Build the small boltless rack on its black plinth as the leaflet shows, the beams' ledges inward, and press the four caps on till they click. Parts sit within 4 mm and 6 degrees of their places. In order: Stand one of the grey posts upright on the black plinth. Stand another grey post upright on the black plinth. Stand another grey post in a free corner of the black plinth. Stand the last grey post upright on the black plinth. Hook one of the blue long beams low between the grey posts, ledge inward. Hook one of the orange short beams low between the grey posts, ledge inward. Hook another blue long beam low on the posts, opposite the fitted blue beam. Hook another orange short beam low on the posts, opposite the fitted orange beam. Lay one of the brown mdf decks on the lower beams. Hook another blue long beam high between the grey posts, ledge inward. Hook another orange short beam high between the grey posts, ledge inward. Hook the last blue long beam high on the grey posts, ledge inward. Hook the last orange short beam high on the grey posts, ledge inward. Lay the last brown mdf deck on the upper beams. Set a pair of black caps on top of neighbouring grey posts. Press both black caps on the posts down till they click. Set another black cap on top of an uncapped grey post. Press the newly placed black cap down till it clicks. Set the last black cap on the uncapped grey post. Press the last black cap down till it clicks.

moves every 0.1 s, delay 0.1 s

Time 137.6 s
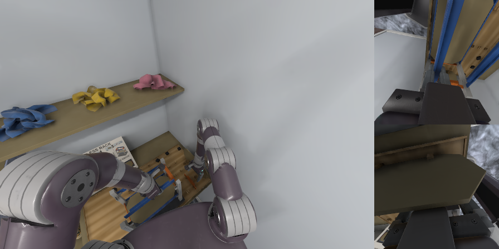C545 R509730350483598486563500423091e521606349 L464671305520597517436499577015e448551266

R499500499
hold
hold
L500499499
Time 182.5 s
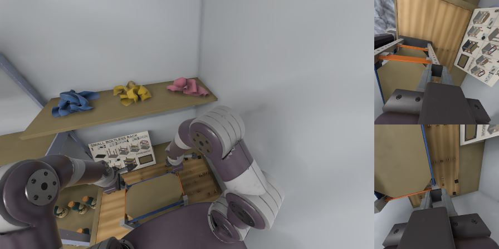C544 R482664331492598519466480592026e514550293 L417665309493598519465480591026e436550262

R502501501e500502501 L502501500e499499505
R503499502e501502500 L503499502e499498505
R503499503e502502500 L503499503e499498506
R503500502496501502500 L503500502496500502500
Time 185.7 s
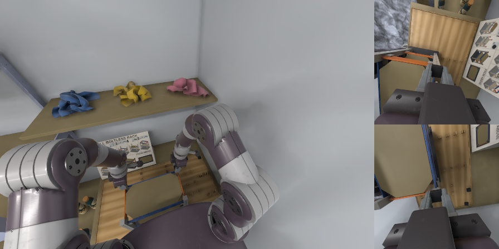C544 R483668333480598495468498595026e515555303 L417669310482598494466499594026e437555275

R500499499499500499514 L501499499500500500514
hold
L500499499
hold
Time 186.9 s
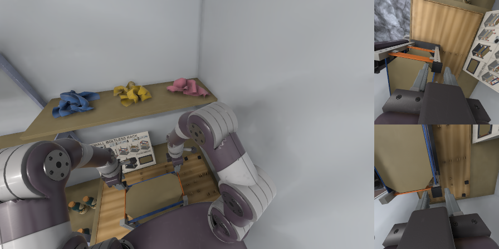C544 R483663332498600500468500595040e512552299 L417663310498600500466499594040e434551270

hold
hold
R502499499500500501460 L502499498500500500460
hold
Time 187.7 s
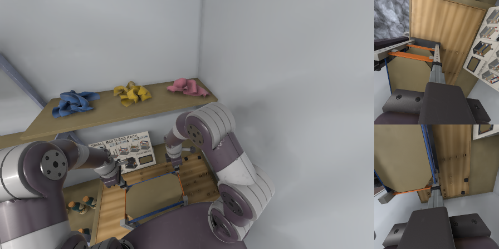C544 R483663333499600501468499595000e512552299 L417664310500600500466500594000e433551270

R501507498 L501507499
R501511499 L501511499
R501513499 L501513499
R501515498 L501515498
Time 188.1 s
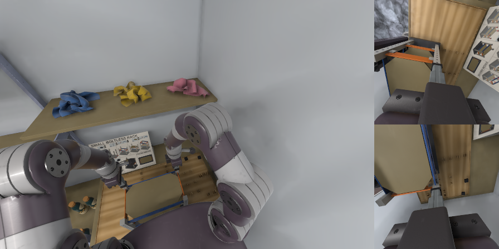C544 R482665333499600501468498595000e510553301 L417666311499600501466499594000e432552273

R501517499 L500517498
R500518501 L499518500
hold
R497502505500500500500 L497502505500500500510
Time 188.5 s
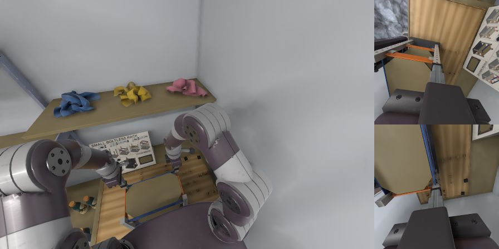C544 R481665335499600502468497595000e508554304 L416666312499600502466498594000e431553275

L498502504500500500505
R498502503500500500500 L498502503
hold
L501502499500500500500
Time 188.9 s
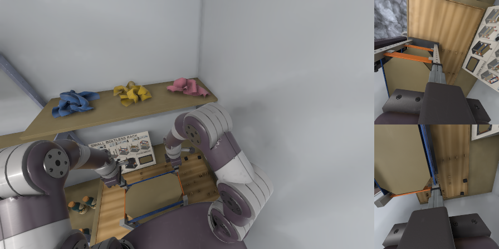C544 R482664334499600502468498595000e510553300 L416665311499600502466498594000e433552271

hold
hold
hold
R502506498499499500500
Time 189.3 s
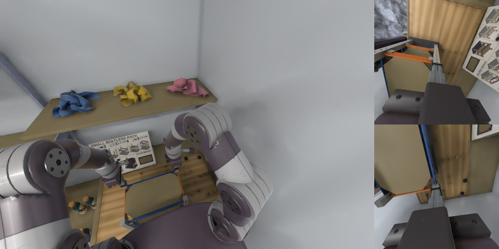C544 R482665334499600502468498595000e510553301 L417666311499600502466498594000e432552272

R504508496498499499500
R504505496
R502500498 L500502500
hold
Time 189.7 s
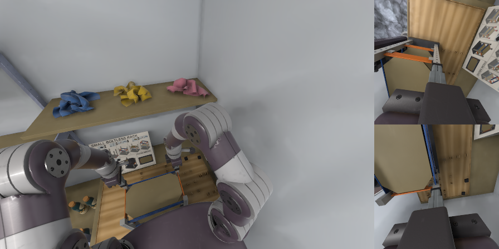C544 R483665333500600501467499594000e510553301 L417666311499600502466498594000e432552273

R501500500
hold
hold
R501489506501503501510 L499491494499503499507
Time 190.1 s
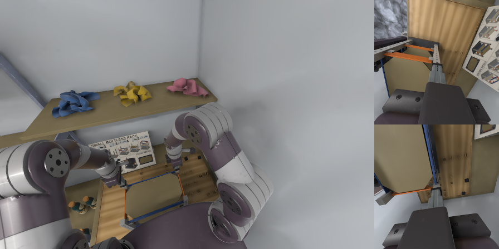C544 R483665333500600500467500594000e510553300 L417666311499600502466498594000e433552272

R503481514502508502516 L497481488499507498519
R505490528503516503500 L489484480499516497500
R508507540503524503509 L481496473499527497513
R509526547503528503500 L475508469500534496500
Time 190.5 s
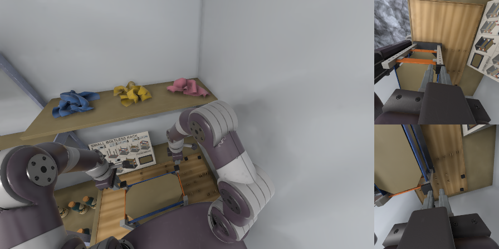C544 R484661342497600503483496599025e513551301 L413660305503600500483500598032e432549267

R509539548503529503508 L473517467500539496512
R509547545503530503500 L473523467500541496500
R509550541503529503508 L475527467500541496500
R509552538503529504500 L477529467501540496500
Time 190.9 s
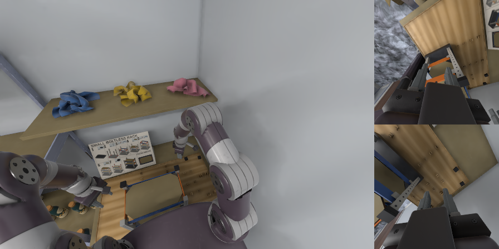C545 R488680363494600508531494595041e510568321 L401670289509600497545498589044e422553264

R509553536503528504500 L478530467502540496500
R510554535503528504500 L479529468502539496500
R510555535503527504500 L481528471502537496500
R509555534503527505500 L485522477501529497500
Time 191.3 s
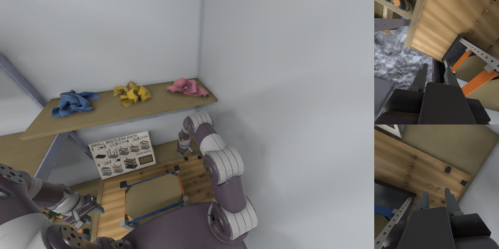C544 R491703379493599513567495574041e510589336 L392682276514599494586491551044e408562264

R508555533503526505500 L490515484501520498500
R508556531503525505500 L495507491500511500500
R508554527503522505500 L499502496
R506545517502514504500
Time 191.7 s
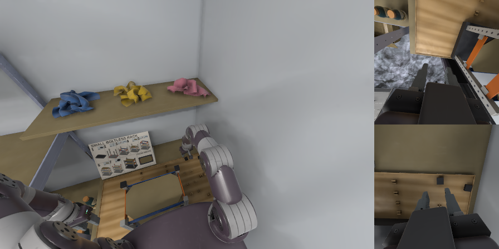C545 R494724391492598517587498549041e512608342 L389687272515599492593489534044e404565263

R503533508502507502500
R501518502
hold
hold
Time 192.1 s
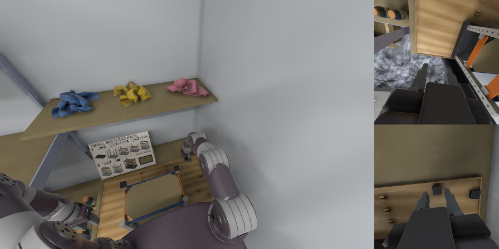C545 R495736395491598520592500540041e513624344 L389687272514599492593489534044e404565263

hold
hold
hold
hold
R502506497
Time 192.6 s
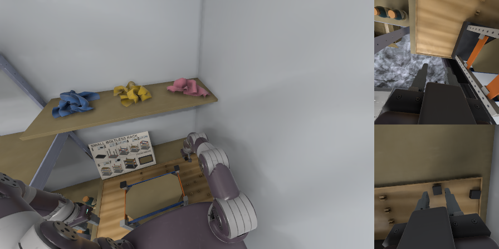C545 R495736395491598520592500540041e513624344 L389687272514599492593489534044e404565264

R504513494500501500500
R503517496
R501517500
R499515503
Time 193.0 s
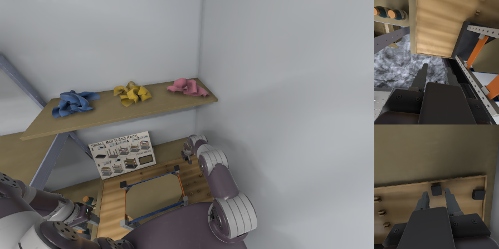C544 R495742394492598520592500539041e513631344 L389687272514599492593489534044e404565264

R499513503
R500508501
hold
hold
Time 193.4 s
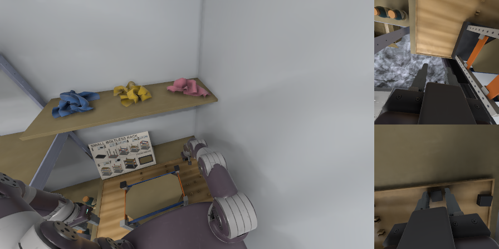C545 R495746395492598520592500539041e513635343 L389687272514599492593489534044e404565264

hold
hold
R501499499500500500460
hold
hold
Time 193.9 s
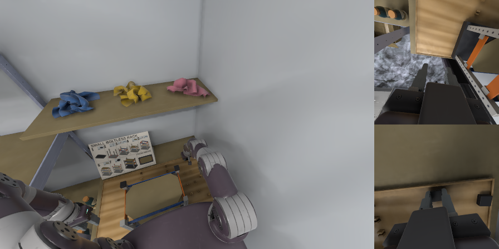C545 R495746395492598520592500539026e513635343 L389687272514599492593489534044e404565264

hold
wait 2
R500486499
R501471497500498500500
R502459488500490499500
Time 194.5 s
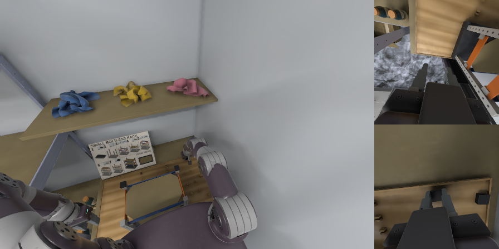C545 R495741395491598520591500540026e513629343 L389687272514599492593489534044e404565263

R503455477500481497500
R503452466500471496500
R504453457500464496500
R504454453500461496500
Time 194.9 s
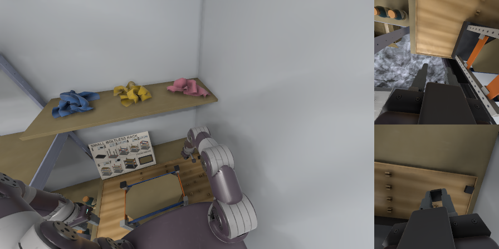C545 R496721382489598518569494572026e514604339 L389687272514599492593489534044e404565264

R505455452500459496500
R505456451501458496500
R505457450501458496500
R505458451501459494500
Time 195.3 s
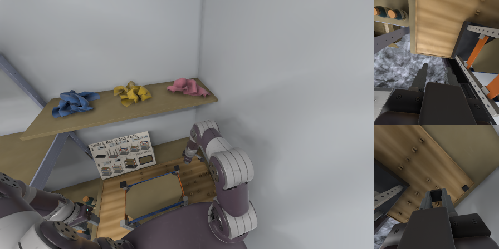C544 R498703362486598514516489598026e517585324 L389687272514599492593489534044e404565264

R506459452501460493500
R505459452500460491500
R505461452500460490500
R504463453500460490500
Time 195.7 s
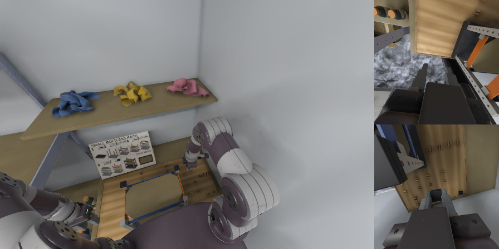C544 R500687345491599510465487593026e518571312 L389687272514599492593489534044e404565264

R502464453500460490500
R499465453499460489500
R497467452499460489500
R495468453498460490500
